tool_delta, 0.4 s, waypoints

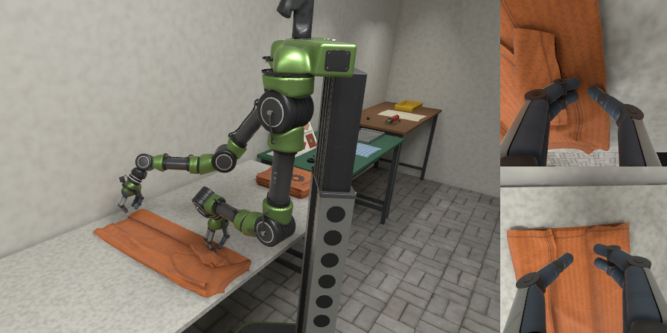R -513 784 1460, -19 95 24, 59 -8 80, 30, tips 0 -24 146, 12 23 147, -12 23 146. L -108 847 1265, -7 100 -6, 80 9 59, 12, tips 0 15 145, 12 -14 147, -12 -15 146. Base. Camera 1670, 1 36 93, 100 -3 0

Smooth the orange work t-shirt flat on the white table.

R500500500500500500499t500501500i500501500m500500500 L500493501496501499516t500511500i500493500m500493500
